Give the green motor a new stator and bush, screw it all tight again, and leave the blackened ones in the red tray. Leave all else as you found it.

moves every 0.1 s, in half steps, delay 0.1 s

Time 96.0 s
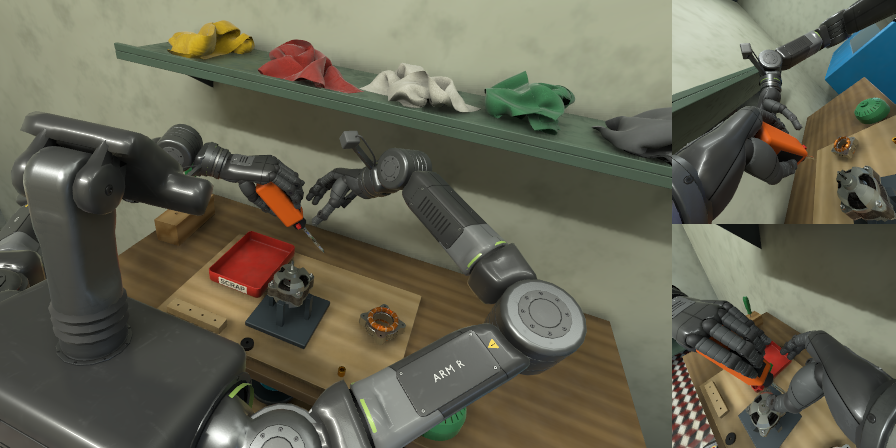C534 R502604417440580493488500599067t515506624i523588626m506588625r490540566l479539559e571586329 L486603413559580509419557514037t514478624i521424625m504428626r487431622l472413610e370615417

hold
hold
R487514495502500498500
R474532491
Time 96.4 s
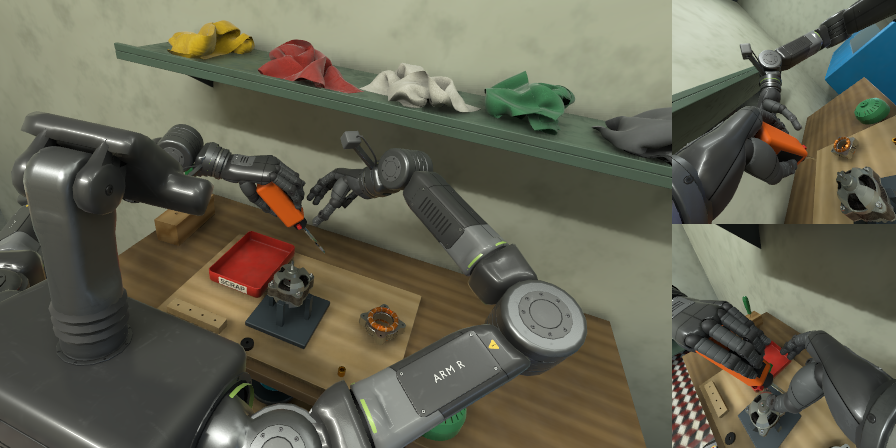C534 R503604417440580493488500599067t515506624i523588626m506588625r490540566l479539559e571586329 L487603413559580509419557514037t514478624i521424625m504428626r487431622l472413610e371615417

R467540490502498498500e500504502
R472534492e500504502
R483522485e502502498
R492510479
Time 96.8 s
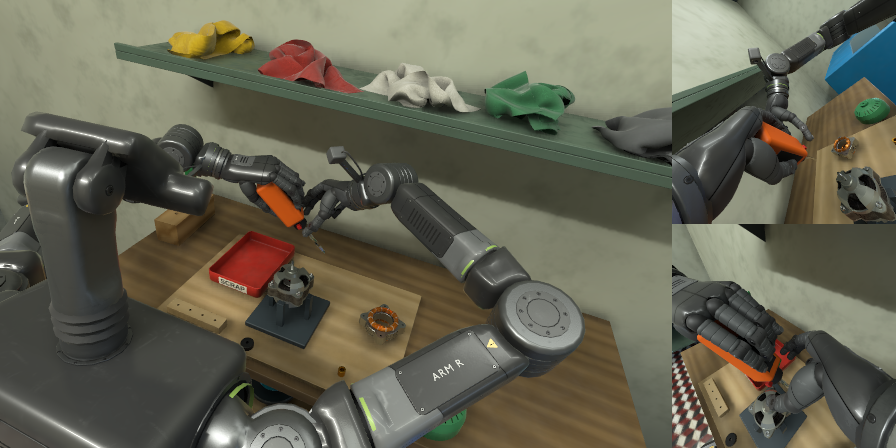C534 R497612416441581493488499599067t515506624i523588626m506588625r490540566l479539559e571587329 L487603413559580509419557514037t514478624i521424625m504428626r487431622l472413610e371615417

R499500476
R501500475
R501498484
R501496494i500495500
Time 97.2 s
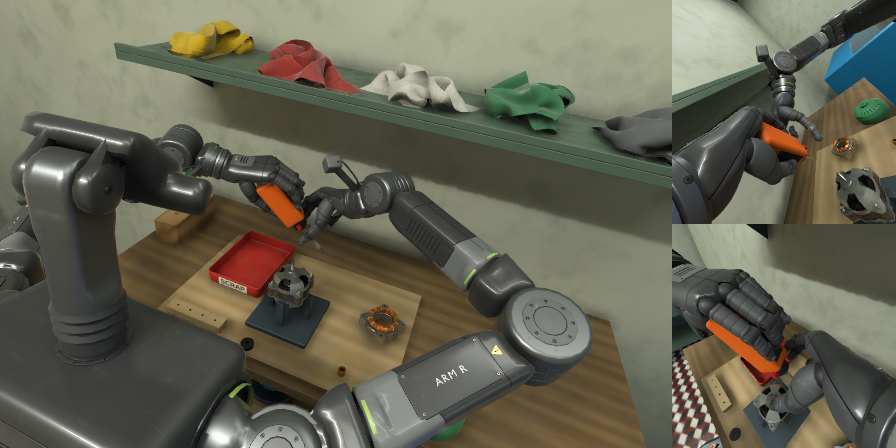C534 R497613412441581494488499599069t515506624i524592626m506588625r490540566l479539559e572588326 L487603412559580508419558514037t515477624i521424625m504428626r487431622l472413610e371615417

R506484511 L498498500
R515468523i500493500
R523458522i500494500 Lt502461484r501504499
R526458509i500498500
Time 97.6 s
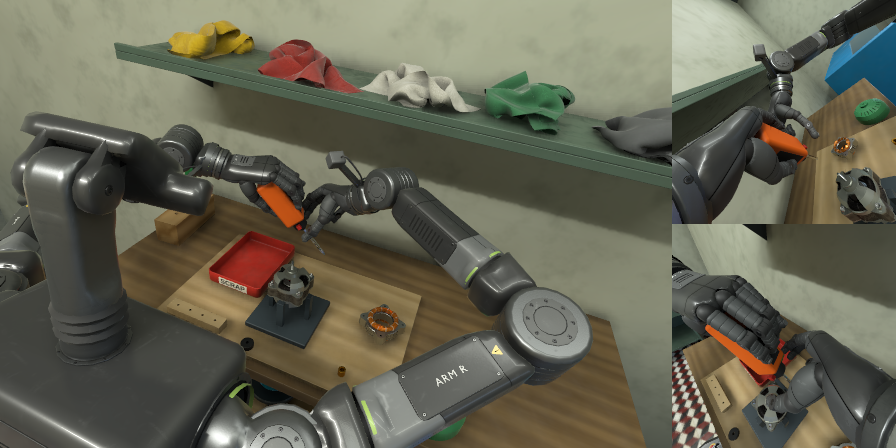C534 R498611414441581493488499599068t515505624i524588625m506588625r490540566l479539559e572587328 L487603413559580509419558514037t515477624i521424625m504428626r487431622l472413610e371615417

R516472501i500501500
Ri500502500
hold
hold
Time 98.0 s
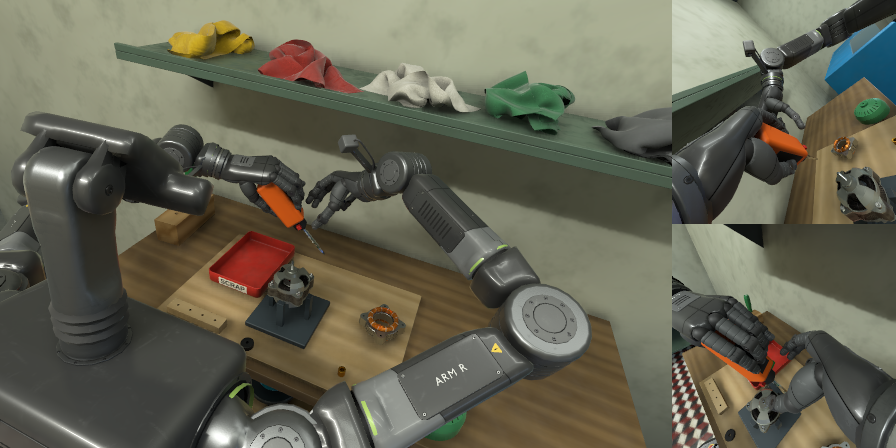C534 R502605415441581493488499599067t515505624i524588625m506588625r490540566l479539559e572586328 L487603413559580509419557514037t514477624i521424625m504427626r488431622l472413610e371615417

hold
R488516500
R476534503e498504509
R469542500e498504509
R473536495e497502507
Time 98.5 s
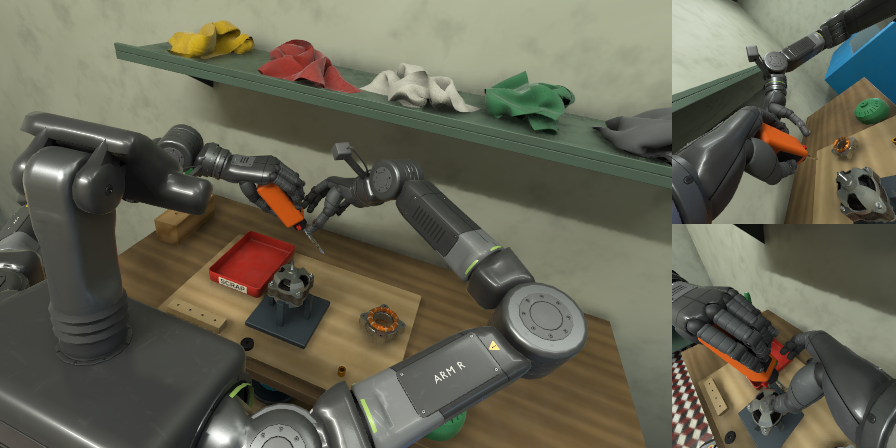C534 R499610416441581493488499599067t515505624i524588625m506588625r490540566l479539559e571587329 L487603413559580509419557514037t514477624i521424625m504427626r488431622l472413610e371614417

R483524487
R494508479
R501498475
R501498473
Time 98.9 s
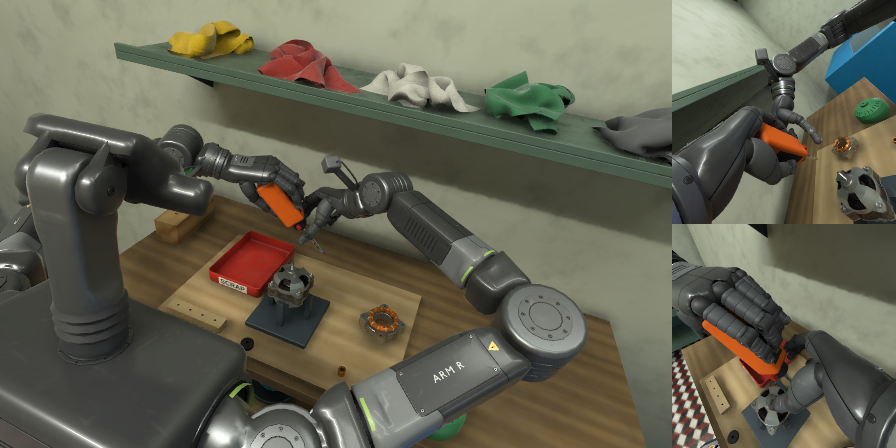C534 R496614413441581493488499599068t515505624i524589625m506588625r490540566l479539559e572588327 L487603413559580509419557514037t514477624i521424625m504427626r488431622l472413610e371615417

R501498484
R501498494
R500494512i500495500
R503488526i500499500
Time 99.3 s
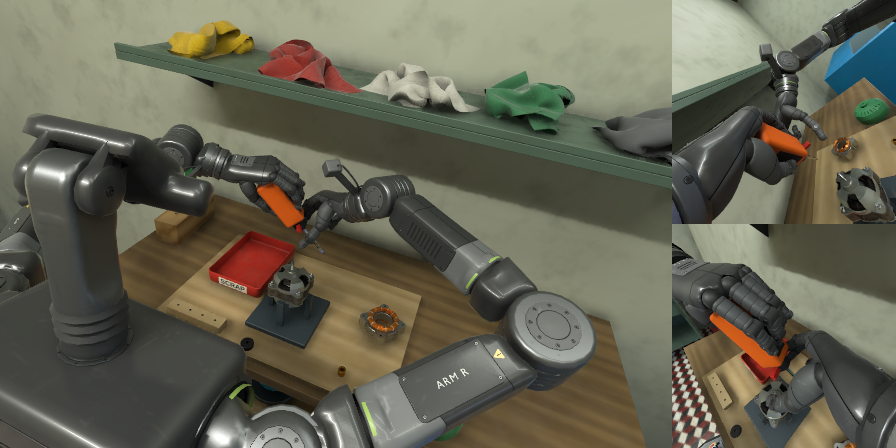C534 R497614411441581493488499599068t515505624i524589625m506588625r490540566l479539559e573588326 L487603413559580509419557514037t514477624i521424625m504427626r488430622l472413610e371615417

R513474522
R522462510
R523462501
R518470498
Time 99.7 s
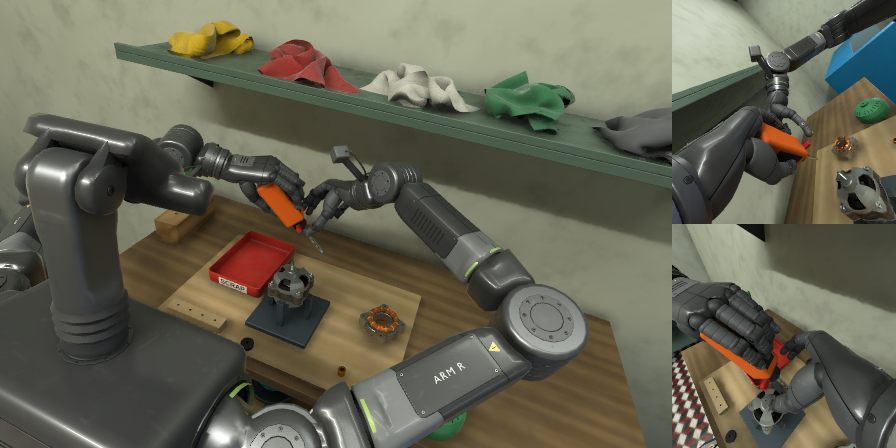C534 R500609415441581493488499599067t515505624i524588625m506588625r490540566l479539559e572587328 L487603413559580509419557514037t514477624i521424625m504427626r488430622l472413610e371615417

R510482498
R504492499
hold
hold
